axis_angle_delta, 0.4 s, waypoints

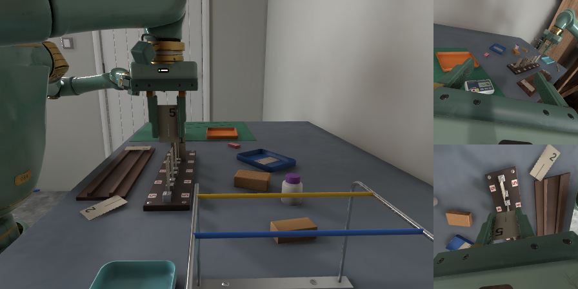R 576 -155 128, 1 1 -100, -100 -8 -1, 36. L 402 358 172, 75 -65 -11, -64 -76 16, 110. Camera 683 -652 237, -4 96 -26, 100 4 0

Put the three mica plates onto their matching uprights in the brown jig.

right position: 0.3 -3.0 -1.2; rotation: -0.96 0.27 -0.11 0.3; gripper: 0.0
left position: 0.0 0.0 0.0
